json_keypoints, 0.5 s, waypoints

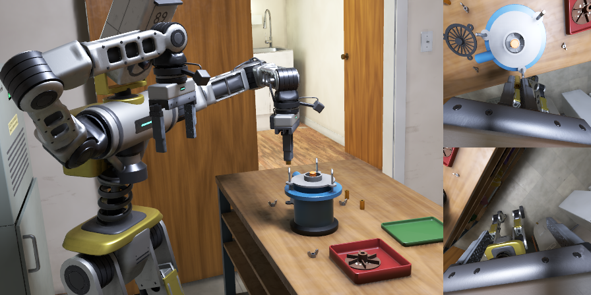R 296 -171 1224, 0 0 -100, 0 -100 0, 110. L 380 258 1076, 0 1 -100, 16 -99 -1, 13. Base. Camera 910 -1142 1497, -45 86 -25, 89 45 -6
{"right": {"points": [296.0, -171.3, 1343.5, 296.0, -106.3, 1223.5, 296.0, -236.3, 1223.5]}, "left": {"points": [380.0, 256.8, 1196.0, 382.2, 241.5, 1075.9, 377.1, 273.6, 1076.1]}, "base": [0.0, 0.0, 0.000]}

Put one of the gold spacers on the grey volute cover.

{"right": {"points": [295.7, -170.8, 1343.8, 295.7, -105.8, 1223.8, 295.7, -235.8, 1223.8]}, "left": {"points": [386.4, 245.8, 1200.7, 388.1, 236.1, 1080.7, 385.0, 255.8, 1080.7]}}
